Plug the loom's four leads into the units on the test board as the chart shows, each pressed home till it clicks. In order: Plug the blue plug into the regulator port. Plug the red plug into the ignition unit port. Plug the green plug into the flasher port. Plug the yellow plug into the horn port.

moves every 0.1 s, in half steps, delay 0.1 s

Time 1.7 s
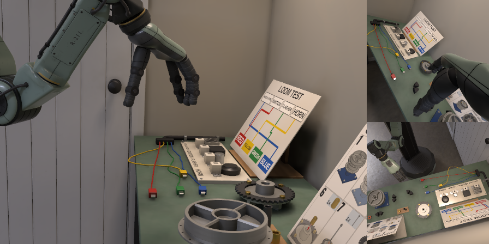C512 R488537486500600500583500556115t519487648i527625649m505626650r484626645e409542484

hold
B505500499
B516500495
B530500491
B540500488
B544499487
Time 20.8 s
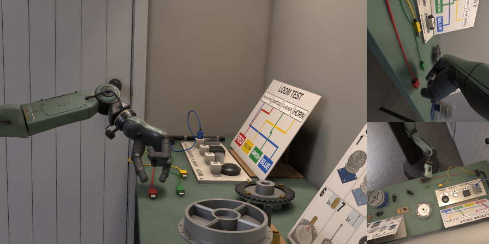C512 R485595524512571430599500517014t519533649i520580650m508552590r486549580e374559514

R501532496500504500500
R501526498
R500520500
R500516500
hold
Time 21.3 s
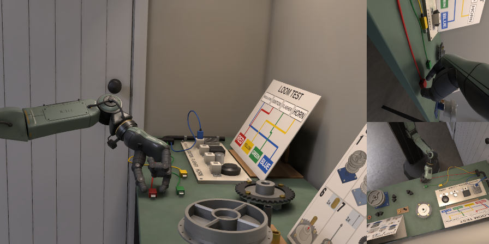C512 R485602523510570430599500514014t519533649i520580650m508552590r486549580e375559515

R500502500
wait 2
Rt500504500i500495500
Rt501506500i501494500
Rt500505500i501493500
Rt500505500i501493500
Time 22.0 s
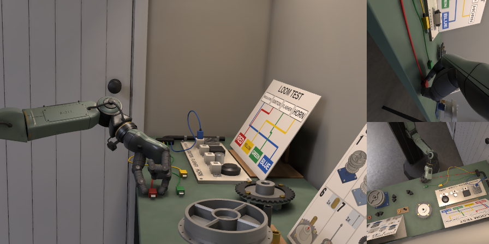C512 R485603523510570430599500514010t519536649i521577651m508552590r486549580e375559515

Rt500504499i500495499
Rt501513496i502487495m500500497r500500497
Rt502522492i503479491m500500496r500500496
Rt503525491i504477491
R499490502m500500496r500500497
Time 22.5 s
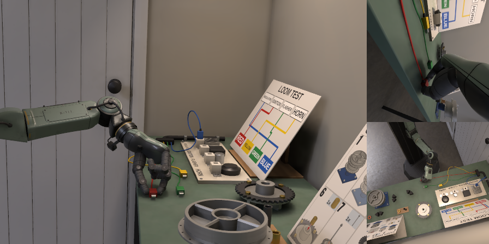C512 R485603523510570430599500514005t519538649i521573650m508553587r486549577e375559515

R501472504m500500496r500500497
R502454513506500500500m500500496r500500497
R504438526515500500500m500500496r500501497
R506436542524500503500m500500496r500501497
R508442555532502506500
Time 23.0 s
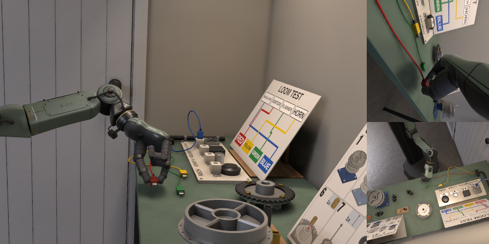C512 R486594527510574434599499514004t519539648i521573650m508553582r487549573e376559515

R509452566536502505500m500500497r500501497
R511462573538500506500
R512470575538500506500m500501497r500501497
R512476577538500506500
R511482579538500506500
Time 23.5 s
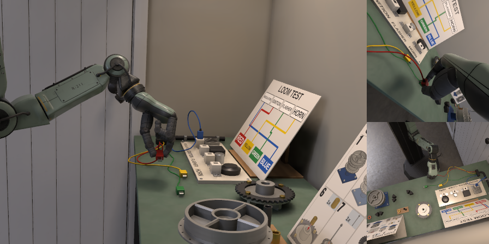C512 R488582548506593465599499514005t519539648i521573650m508553576r486551568e387559521

R513486578538500506500
R516488576538502506500
R518490577538502506500
R522490576539500504500
R527492574539500504500
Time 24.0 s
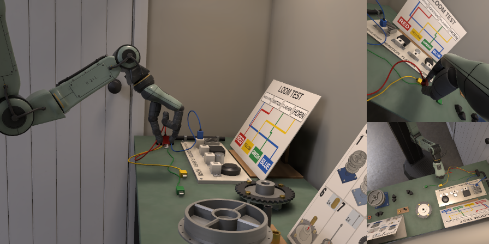C512 R492579569501600496599500513005t519539648i521573650m508554576r486551567e394558525

R532494573541500504500
R537496570541500504500
R542498566539500504500
R547500565539500504500
R554502561539502504500
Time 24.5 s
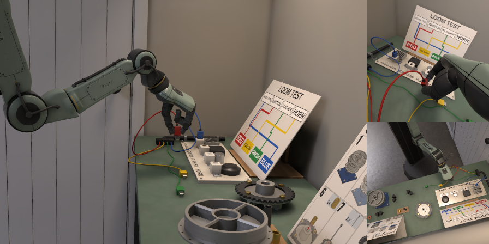C512 R501577591496595531599499513005t519539648i521573650m508554576r486551567e402555528

R560506556539502504500
R563510553539502504500
R565516552539502504500
R558524548533502502500
R547534538523502501500
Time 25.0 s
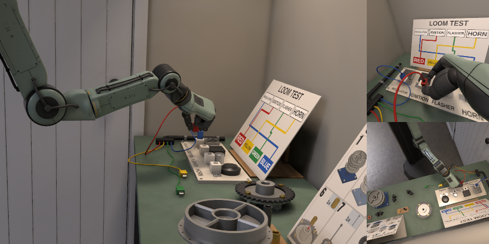C512 R516578609492578562599500513005t519539648i521573650m508554576r486551567e414551532

R532536525513502500500
R517534512
R507524504
Rt505523492r500501500
R501502498500502500500
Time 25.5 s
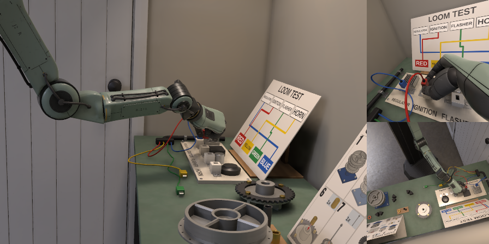C512 R524586616491570571599499513005t519539648i521573650m508554576r486551567e420548534

hold
R500502500
hold
hold
hold
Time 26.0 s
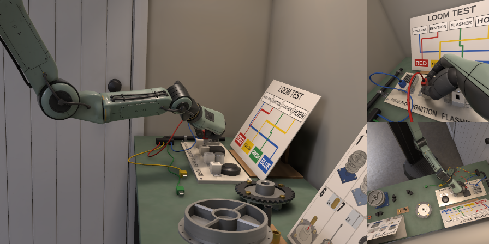C512 R524586616492570571599499512005t520539648i521573650m508554576r486552567e420548534

R497502501
R497506501
R499510502
R499510502
R499510502
R498510499
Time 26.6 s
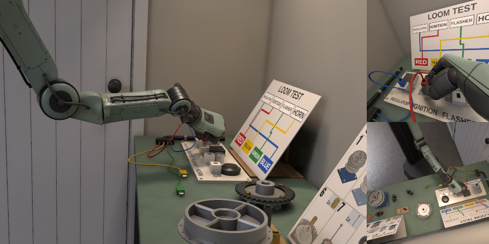C512 R524588616492570571599499512005t520539648i521573650m508554576r486552567e420548534

R500508500
R500508500
hold
hold
hold
